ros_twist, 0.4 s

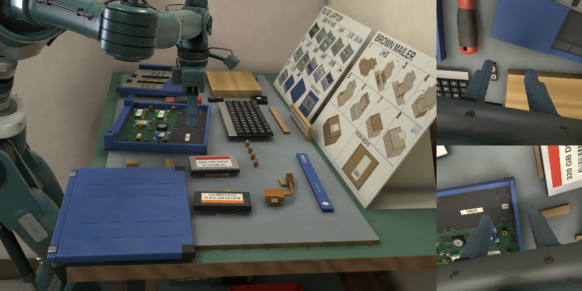R 371 -271 95, 0 0 -100, -29 -96 0, 47. L 506 123 123, 0 0 -100, 38 92 0, 44. Base. Camera 3 -1402 506, 33 87 -37, 94 -34 3

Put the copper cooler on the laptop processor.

right_twist: {linear: {x: 0.049, y: -0.198, z: -0.001}, angular: {x: -0.01, y: -0.01, z: -1.32}}
right_gripper: {position: 0.047}
left_twist: {linear: {x: 0.000, y: 0.000, z: 0.000}, angular: {x: 0.00, y: 0.00, z: 0.00}}
left_gripper: {position: 0.044}
cmd_vel: {linear: {x: 0.000, y: 0.000}, angular: {z: 0.000}}
